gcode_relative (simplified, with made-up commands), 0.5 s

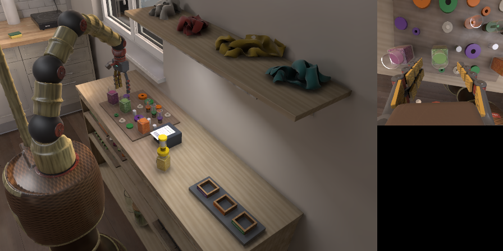R 559 386 179, 0 0 -100, 17 -99 0, 76. Base. Camera -130 -1107 1112, 50 63 -60, 79 -61 2

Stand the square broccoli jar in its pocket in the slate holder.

G91 G1 X-0.4 Y0.0 Z-10.1 A-0.1 B0.1 C0.0 S76.2
